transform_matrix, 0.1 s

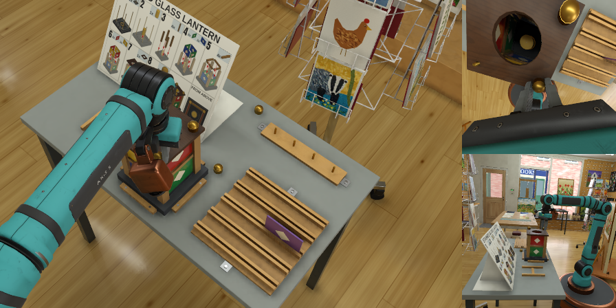R 502 99 213, 1 0 -100, 53 -85 1, 25. Camera 78 -397 1172, 46 32 -83, 62 -78 4
matrix: 0.850 0.527 0.006 0.502 0.527 -0.850 -0.004 0.099 0.003 0.007 -1.000 0.213; gripper: 0.025

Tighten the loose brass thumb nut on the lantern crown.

matrix: 0.900 0.436 0.002 0.502 0.436 -0.900 0.004 0.099 0.003 -0.003 -1.000 0.213; gripper: 0.035
